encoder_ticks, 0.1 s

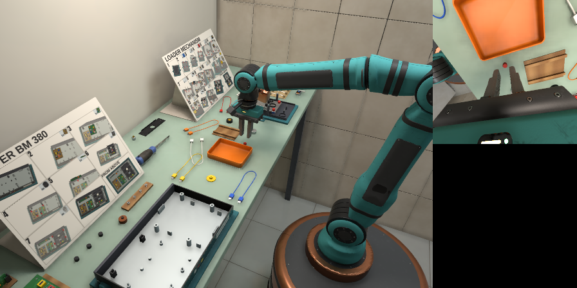R joints -25 -15 119 0 75 94, 456 188 906, 0 0 -100, 93 36 0, 21. Base. Camera -303 898 1613, 64 -49 -59, -60 -80 0
1760,1883,3406,2050,2903,3116,21,0,0,2048

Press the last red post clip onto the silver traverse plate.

1761,1887,3426,2050,2879,3114,23,0,0,2048
